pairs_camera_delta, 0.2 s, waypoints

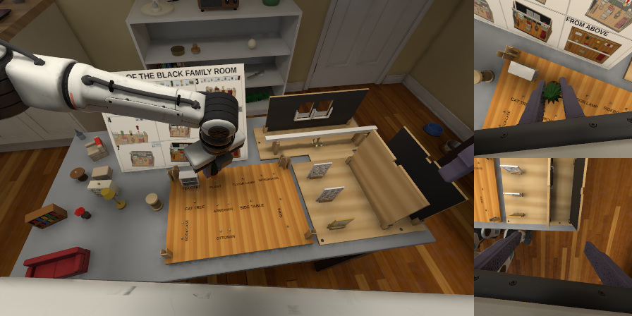R 418 23 326, 0 59 81, 100 -1 1, 128. L -70 33 566, -16 40 90, 81 -48 35, 27. Base. Head 2 54. Camera 565, 0 -59 -81

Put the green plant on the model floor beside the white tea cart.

R: position x=+0 y=+0 z=+0 rotation rx=+0.0 ry=+0.0 rz=+0.0 | L: position x=+0 y=+14 z=+21 rotation rx=+0.3 ry=+0.3 rz=+0.0 grip=-5 | base forward=+0 left=+0 turn_left=+0.0
